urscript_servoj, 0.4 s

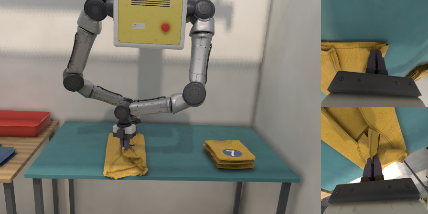R joints -23 1 -80 83 -22 -83 104, -82 93 93, -2 -7 -100, -36 -93 7, 4. L joints 11 26 -73 87 27 -49 66, 243 58 40, 3 -32 -95, 7 -94 32, 3. Torso joints 646. Base. Camera -1336 9 668, 96 -5 -29, -4 -100 5
servoj([-0.4012, 0.0129, -1.3911, 1.4472, -0.3844, -1.4435, 1.8195]) # right
rq_move(245) # right
servoj([0.1838, 0.4519, -1.2745, 1.5184, 0.4768, -0.8485, 1.1533]) # left
rq_move(248) # left
set_torso([0.646])
set_base([0.000, 0.000, 0.0000])

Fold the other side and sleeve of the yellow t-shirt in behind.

servoj([-0.4054, -0.0813, -1.3430, 1.2616, -0.4065, -1.3566, 1.9328]) # right
rq_move(241) # right
servoj([0.1775, 0.4747, -1.2765, 1.4891, 0.5291, -0.7458, 1.1022]) # left
rq_move(254) # left
